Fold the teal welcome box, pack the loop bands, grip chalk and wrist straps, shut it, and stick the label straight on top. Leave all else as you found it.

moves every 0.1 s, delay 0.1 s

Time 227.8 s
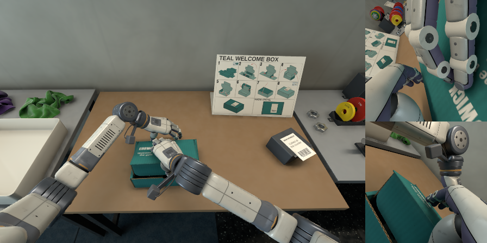C549 R478643329481595526446468578094t515493624i521603625m504602626r488604621l472602604e574631267 L480656361513599508401514493096t515512623i521403626m504394625r487393622l472397603e412622287 E506548

R500500506504499502500t498502500i501500500m500500499r500499500l500501500 Lt501500500i501500500
R500500508504500502500t498499499i500503499m500503500r500503500l500502499 Li501501500
R500501509503500502500 Li501501500
R500502510503500502500 Li501502501
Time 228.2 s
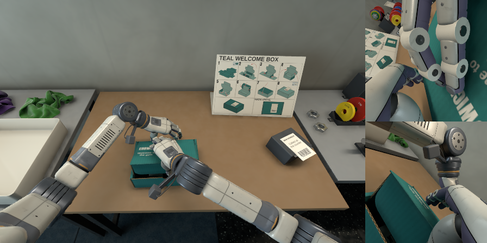C549 R478642331479593530446464576096t516490622i521605624m504605625r488606621l472603603e575631267 L480656361513599508401514493096t515512623i521403626m504394625r487393622l472397603e412622287 E506548

R501504509t497502500 Li501503501
R501504507 Li501502501
Rt496502500 Li502500500
R501500501502499501500 Li502499500
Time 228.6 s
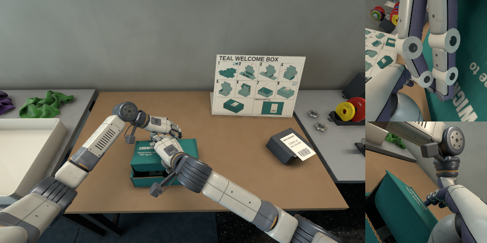C549 R478643333478592531447462576096t517490622i521606624m504606625r488607621l471604602e575631267 L480656361513599508401514493096t514512623i520404627m504394625r487393622l472397603e412622288 E506548

R501497497503499502500 Lt502500499
R502495492504499503500 Lt503500499i503499500
R502493488505499504500 Lt502499500
R502494486505500504500 Lt500500501i503499500
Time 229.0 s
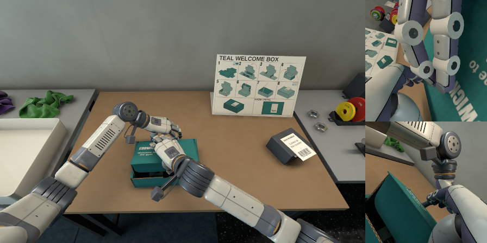C549 R479642331476591534448458574096t515491622i521606624m504606625r488607621l471604602e576632264 L480656361514599508401514493096t516512622i520402626m504394625r487393622l472397603e412621287 E506548

R502495485505500504500
R502497486505500504500 L500501499t499501500
R502499486505499503500e508502484 Li501499499
R502500486504499502500
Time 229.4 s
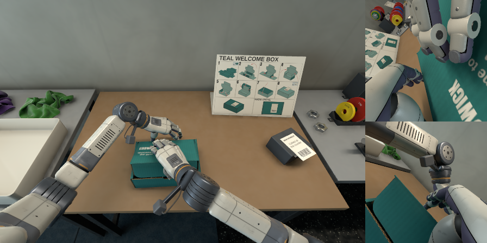C549 R479639326471586541451449571096t514491622i521606624m504606625r488607621l471604602e578634257 L480656360514599508401514493096t516512623i522401626m504394625r487393622l472397603e412622287 E506548

R502501487503500502500
R501501491t499500500 Li500501501
Li500503501
Rt501500500 Li500502501
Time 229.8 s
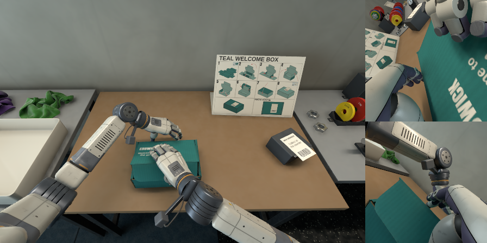C549 R480640321469584544452446569096t513492622i521606624m504606625r488607621l471604602e580635251 L480656360513599508401514493096t515513623i522400626m504394625r487393622l472397603e412622287 E506548

Li500501500
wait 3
Rt501500500
hold
hold
Li500501500
Rt501500501
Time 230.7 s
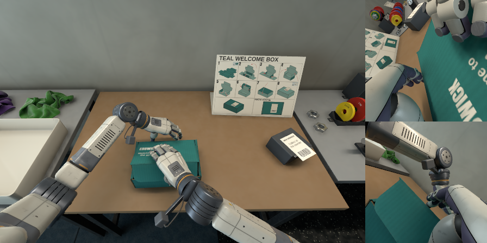C549 R480640321469584544452446569096t515491623i521606624m504606625r488607621l471604602e580635251 L480656360513599508401514493096t515513623i521403626m504394625r487393622l472397603e412622287 E506548

hold
Rt501501500
Rt501501500
hold
hold
Li500501500
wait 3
Rt500501500 Li500501500
Li499501501
Li499502501
Li500501500
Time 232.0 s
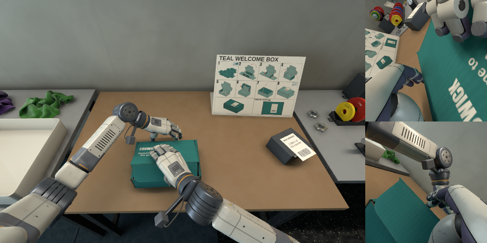C549 R480640321469584544452446569096t516491622i521606624m504606625r488607621l471604602e580635251 L480656360513599508401514493096t515513623i520404626m504394625r487393622l472397603e412622287 E506548

Li501493498
Li501489497
hold
hold
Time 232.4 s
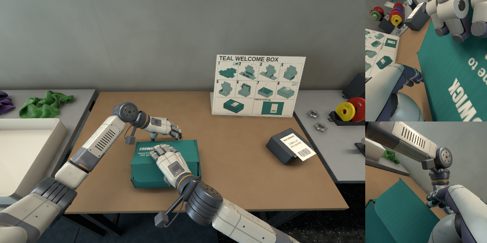C549 R480640321469584544452446569096t516491622i521606624m504606625r488607621l471604602e580635251 L480656360513599508401514493096t515513623i521399625m504394625r487393622l472397603e412622287 E506548

R499501506497500498500
R499503512494500496500
R498503516492500494500
R498503516492500494500
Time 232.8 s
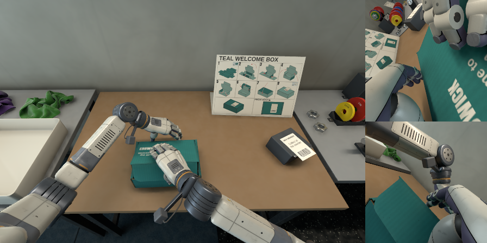C549 R480640323471587541450450571096t517491622i521606624m504606625r488607621l471604602e579634255 L480656361513599508401514493096t515513623i521395624m504394625r487393622l472397603e412622287 E506548

R498503515492500494500t498501500 Li501499500
R498504513492500494500 Lt500499500
R498504510492500494500t497502500
R498504506492500494500t496503501i500499501m500499500r500499500
